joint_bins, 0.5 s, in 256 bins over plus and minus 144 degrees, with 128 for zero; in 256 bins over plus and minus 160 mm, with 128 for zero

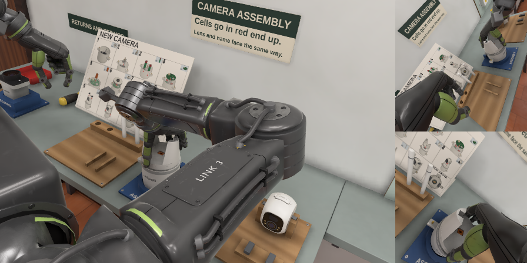R joints 94 -1 -101 97 56 -76 93, 434 138 112, -2 2 -100, 97 23 -1, 90, tips 15 -4 125, 21 101 126, 4 101 125, -12 97 121, -28 97 106. L joints 131 109 -101 126 98 -83 -3, 313 407 236, 0 1 -100, -92 39 0, 15, tips 15 -26 124, 15 -68 126, 6 -43 74, -10 -40 66, -21 -39 60. Torso joints 456. Base. Camera 26 -361 608, 61 56 -55, 71 -70 7

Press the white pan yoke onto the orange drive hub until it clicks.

127 128 128 127 127 127 129 199 128 128 128 128 128 128 128 128 128 128 128 128 128 128 128 128 128 128 128 128 128 128 41 128 128 128 128 128 128 128 128 128 128 128 128 128 128 128 128 128 128 128
